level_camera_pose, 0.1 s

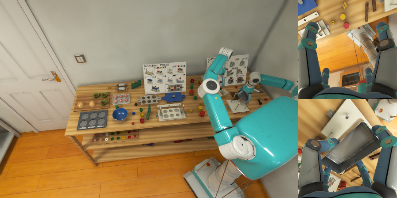R 779 1056 913, 2 100 2, -100 3 -9, 52, tips 0 -33 122, 64 0 123, 0 33 123, -64 0 123. L 446 793 847, 0 100 0, 87 0 49, 126, tips 0 73 123, 73 0 123, 0 -73 123, -73 0 123. Base. Camera 1211, -3 76 65, 100 4 0
R695764478502600502400503491052t500500500i500500500m500500500r500500500 L612698462500600500587500549126t500500500i500500500m500500500r500500500 B500500500

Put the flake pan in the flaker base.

R695766478502600502400502491037t500515495i469500501m500477492r531500501
